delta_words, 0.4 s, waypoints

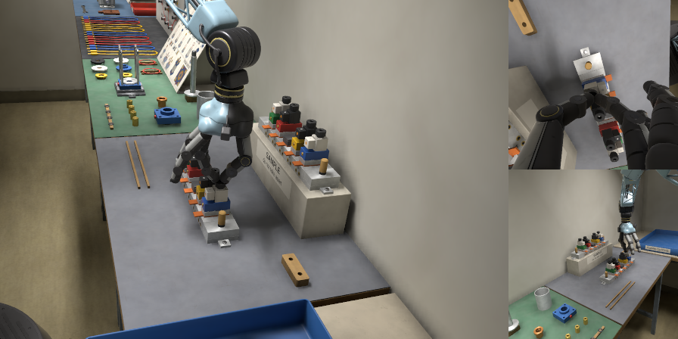R -26 548 990, -3 100 -1, -100 -3 2, 0, tips 0 -11 175, 30 95 176, 0 12 178, -30 94 176. Camera 681, 4 47 88, 100 -9 0

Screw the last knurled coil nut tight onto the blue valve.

R right 1 down 1 cw 5t500523487i500501500m500461477r500500500
